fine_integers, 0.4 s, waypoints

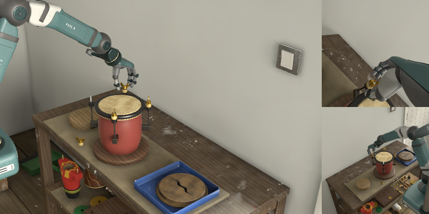R 643 58 240, 0 0 -100, 100 8 0, 42, tips 15 18 124, 24 75 125, 6 76 125. Base. Camera -288 -1314 1029, 56 68 -47, 78 -62 2
64299,5762,24001,21314,23009,23,4229,1525,1835,12443,2412,7541,12537,636,7587,12538,0,0,0

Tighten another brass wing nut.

63452,4622,28394,17930,24778,-2588,9600,1525,-1245,12363,2363,10469,12509,634,10619,12524,12,1,-1
